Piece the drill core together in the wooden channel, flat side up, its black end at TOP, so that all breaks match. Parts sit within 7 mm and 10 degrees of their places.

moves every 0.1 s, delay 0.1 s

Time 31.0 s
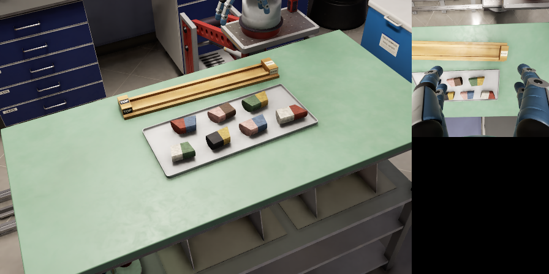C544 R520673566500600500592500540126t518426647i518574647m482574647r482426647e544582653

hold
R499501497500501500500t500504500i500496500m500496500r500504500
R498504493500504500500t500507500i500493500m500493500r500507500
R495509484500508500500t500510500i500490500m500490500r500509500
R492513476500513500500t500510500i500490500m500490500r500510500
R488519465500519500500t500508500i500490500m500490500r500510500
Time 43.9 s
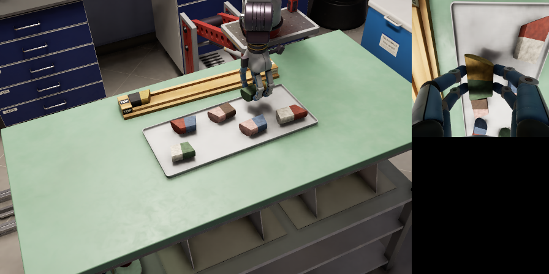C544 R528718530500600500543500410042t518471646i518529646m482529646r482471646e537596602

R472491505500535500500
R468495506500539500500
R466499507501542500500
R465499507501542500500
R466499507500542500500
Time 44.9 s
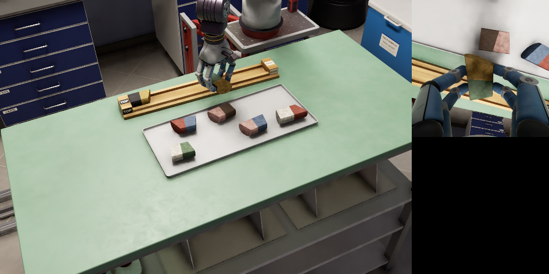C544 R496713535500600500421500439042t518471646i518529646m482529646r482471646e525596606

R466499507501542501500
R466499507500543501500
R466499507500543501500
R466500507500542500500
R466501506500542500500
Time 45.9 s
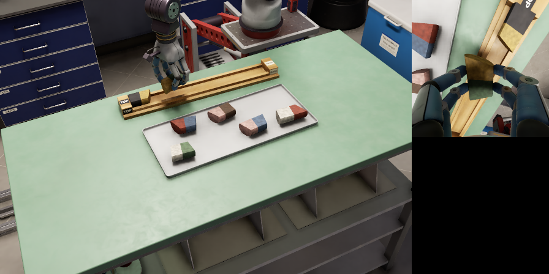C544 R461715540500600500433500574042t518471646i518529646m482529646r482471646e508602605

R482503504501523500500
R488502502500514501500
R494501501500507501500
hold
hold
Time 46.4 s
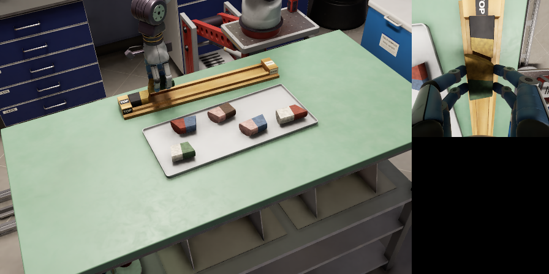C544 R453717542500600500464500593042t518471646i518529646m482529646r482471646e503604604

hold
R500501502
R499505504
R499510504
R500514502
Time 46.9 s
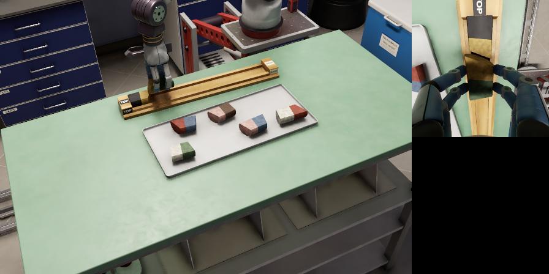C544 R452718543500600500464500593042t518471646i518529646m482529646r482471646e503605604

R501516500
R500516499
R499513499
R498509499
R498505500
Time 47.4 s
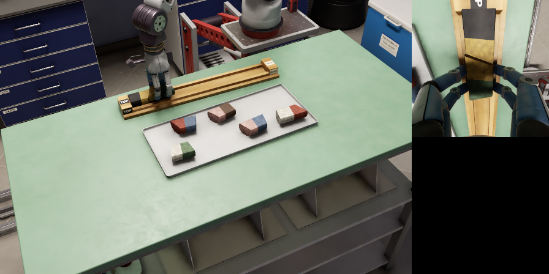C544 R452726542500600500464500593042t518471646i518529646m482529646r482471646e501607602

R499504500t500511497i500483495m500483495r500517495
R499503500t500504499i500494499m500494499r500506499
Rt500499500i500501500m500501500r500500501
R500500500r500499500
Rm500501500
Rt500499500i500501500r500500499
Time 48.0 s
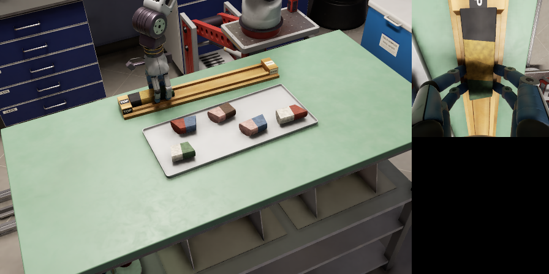C544 R452727542500600500464500593046t518469646i518531646m482531646r482469647e500608601

Rt500497500i500503500m500503500r500498500
Rt500493500i500507500m500507500r500493500
R500497500t500491500i500509500m500510500r500490500
R500493500t500494500m500507500r500492500
R500487498r500496500
R501483494
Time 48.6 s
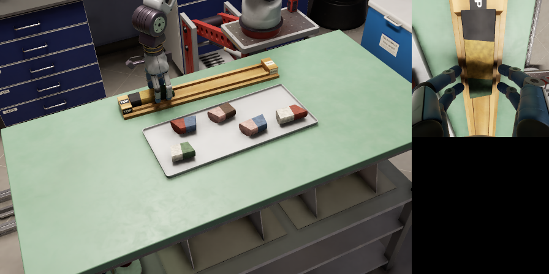C544 R452726542500600500464500593064t518460646i518539646m482540646r482460647e500608601

R504480486500501499500
R506480477
R509484466500501500500
R511489457
R512494451500501500500
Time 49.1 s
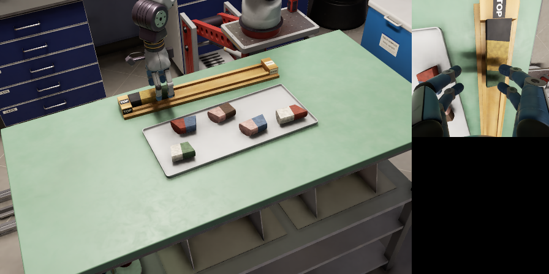C544 R455717531500600500465500594065t518460646i518540646m482540646r482459647e503608599

R512498450500502500500
R513501449
R513502449500501500500
R513503449500501500500
R513505450
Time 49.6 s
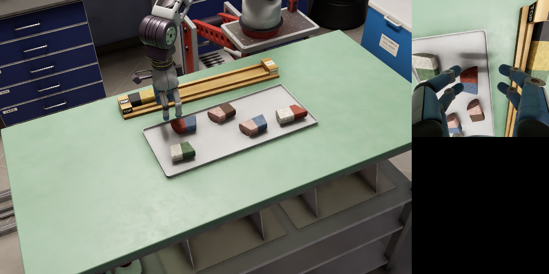C544 R462716506500600501468499595065t518460646i518540646m482540646r482459647e505619585

R513508450499501500500
R512509451499502500500
R511510456
R510509463
R506507474
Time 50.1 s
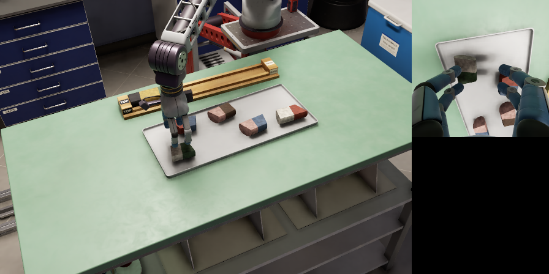C544 R470720482500600500470499595065t518460646i518540646m482540646r482459647e506639568

R504505483
R501502492
hold
R500500500500501500500
hold
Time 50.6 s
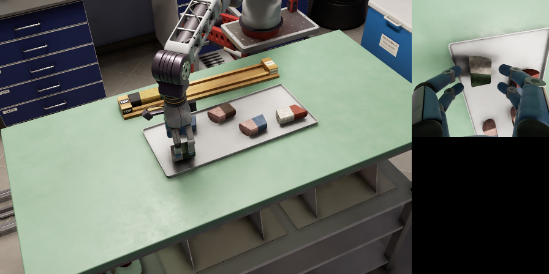C544 R471721476500600500470500595065t518460646i518540646m482540646r482459647e507650563

R500500500
R500500500t500501500i500499500m500499500r500501500
R500505499t500504500i500495500m500495500r500505500
R500510498t500501500i500499500m500499500r500501500
R500515498t500504500i500496500m500496500r500503500
R500516499t500506500i500495500m500495500r500506500
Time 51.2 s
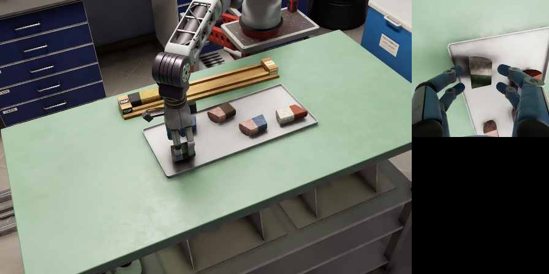C544 R471723475500600500471500596060t518462646i518538646m482538646r482462647e506651562

R500514500t500509500r500509500
R500510500t500505500i500495500m500495500r500505500
Rt500504500i500495500m500495500r500505500
Ri500499500m500500501
Rt500510498i500486497m500486497r500515496
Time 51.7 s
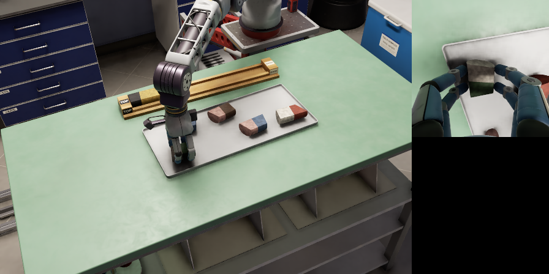C544 R471729475500600500471500596046t518470646i518532646m482532646r482469647e506653562

Rt500521493i500470490m500470490r500530489
Rt500525490i500463485m500463484r500535485
R500496500t500521492i500469488m500468488r500530488
R500490500t500518494i500473491m500473491r500526491
R500481500t500516495i500476492m500476492r500523492
R500474501500498500500t500515495i500478493m500477493r500521493
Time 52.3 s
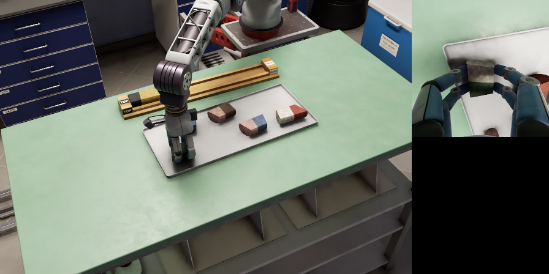C544 R471728475500600500471500596041t518473646i518530646m482530646r482473646e506652562

R500471504500494500500t500514496i500479494m500479494r500520494
R500472509500489500500
R500477516500481500500t500514496
R500482522500473499500
R500490527500466499500t500513496i500480494m500480494r500519494
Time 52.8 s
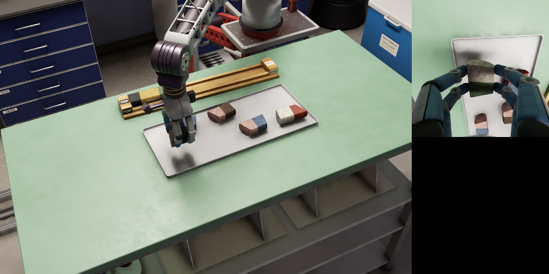C544 R471715479500600500456500590042t518472646i518530646m482530646r482472646e507643566

R500496531500461500500
R501499533500459500500
R500499533500459500500t500514496r500520494
R500499532500459500500
R500499532500458500500
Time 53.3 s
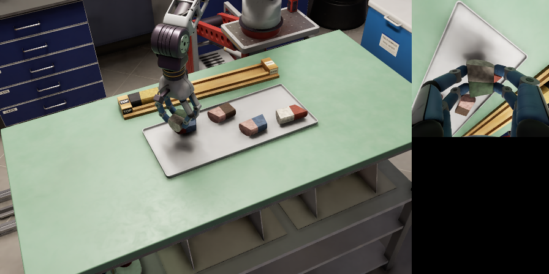C544 R471713494500600500410500544042t518472646i518530646m482530646r482472646e508625577

R500499532500458500500
R500499533500459500500
R500499533500459500500
R500499532500459500500
R500499532501459500500
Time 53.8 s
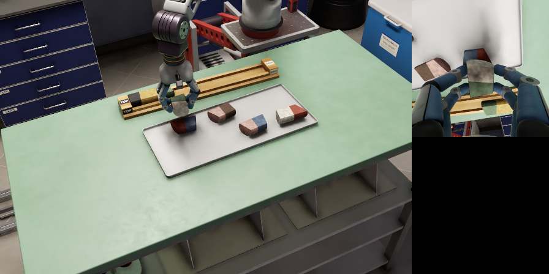C544 R470713511500600499404500472042t518472646i518530646m482530646r482472646e510613588

R500499533501459500500
R500499533500458500500
R500499533500458499500
R500500532500459500500
R500502532501459500500
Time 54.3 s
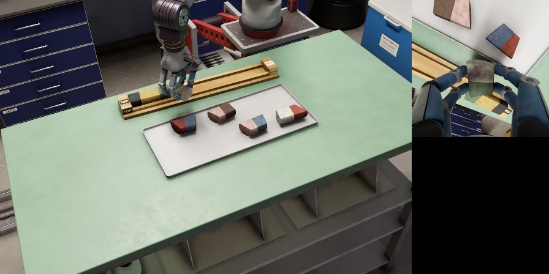C544 R469713527500600499447500415042t518472646i518530646m482530646r482472646e511604599

R501503532501459500500
R500504532500459500500
R500504528500464500500
R500504524500470500500
R500503516500478500500
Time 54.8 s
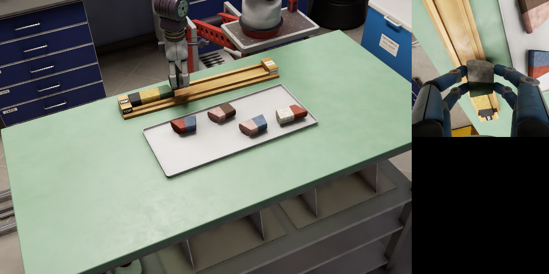C544 R469715543500600500514500401042t518472646i518530646m482530646r482472646e512599608

R500502511500486500500
R500501505501493500500
hold
R500499500
hold
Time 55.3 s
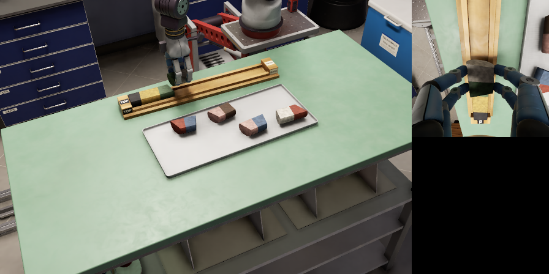C544 R469716548500600500537500407042t518472646i518530646m482530646r482472646e513597610

R500500500
R499503501500501500500
R498506502500502500500
R498511502
R500514501
R500517500
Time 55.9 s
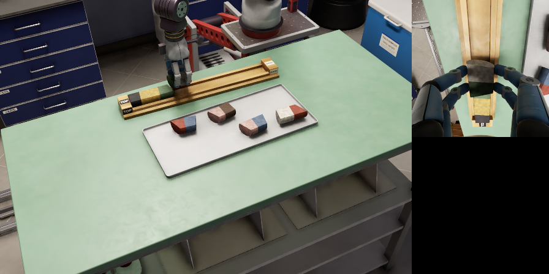C544 R468719549500600500535500406042t518472646i518530646m482530646r482472646e512598609

R500516500
R499513500
R499509500
R498506499
R499504500t500511497i500484496m500484496r500516496
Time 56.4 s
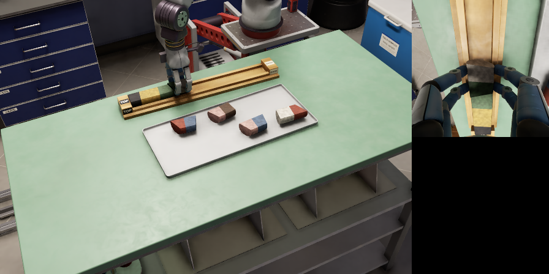C544 R468726549500600500535500406042t518472646i518530646m482530646r482472646e509601606

R499503500t500504499i500494499m500494499r500506499
R500502500t500499500i500501500m500501500r500499500
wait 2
Rt500499500i500501500m500501500r500500499
Rt500498500i500502500m500502500r500498500
Rt500493500i500507500m500507500r500492500
R500498500t500490500i500509500m500509500r500488500
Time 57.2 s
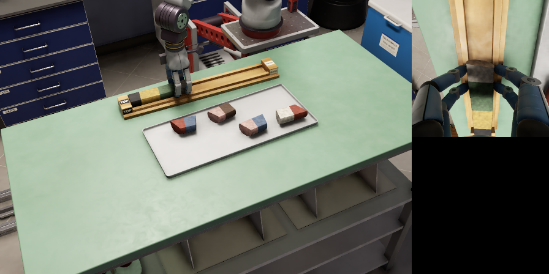C544 R468727549500600500535500406047t518469646i518532646m482533646r482470646e508601605

R500494500m500507500r500491500
R502488499i500503500r500496500
R504483498
R512480495
R520480490
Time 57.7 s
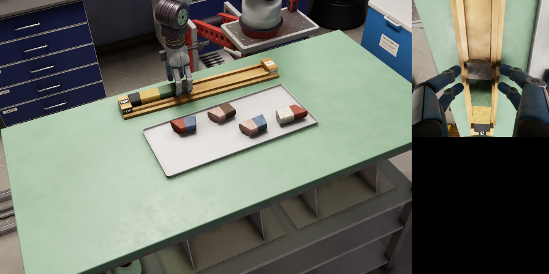C544 R468723548500600500535500406065t518459646i518540646m482541646r482460646e510600607

R531483485
R540487481
R546493479
R548497477
R549500477
